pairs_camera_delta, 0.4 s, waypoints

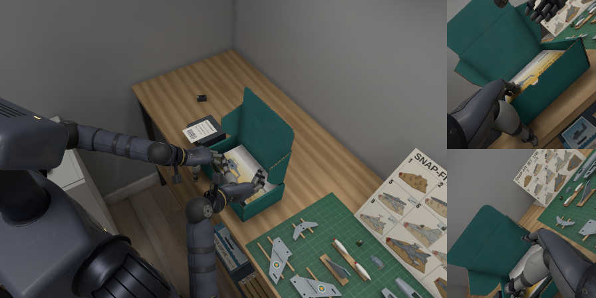R 59 58 1001, 9 -60 79, 95 28 11, 96, tips 15 -12 123, 21 102 125, 4 106 125, -13 107 121, -28 105 102. L -47 82 1183, 28 54 80, -89 45 1, 96, tips 15 13 123, 21 -106 124, 4 -107 125, -13 -107 122, -28 -103 103. Base. Camera 1837, -1 -64 -76

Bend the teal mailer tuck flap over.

R: position x=+0 y=-7 z=-5 rotation rx=-2.5 ry=+1.6 rz=-2.7 grip=-20 thumb thumb_x=+0 thumb_y=+17 thumb_z=+1 index index_x=+0 index_y=-10 index_z=+0 middle middle_x=+0 middle_y=-13 middle_z=+0 ring ring_x=+0 ring_y=-13 ring_z=+0 little little_x=+0 little_y=-8 little_z=+4 | L: position x=-2 y=+6 z=+6 rotation rx=-1.2 ry=-1.4 rz=+0.8 grip=-7 thumb thumb_x=+0 thumb_y=+0 thumb_z=+0 index index_x=+0 index_y=+0 index_z=+0 middle middle_x=+1 middle_y=+14 middle_z=+2 ring ring_x=+0 ring_y=+0 ring_z=+0 little little_x=+0 little_y=-1 little_z=+0
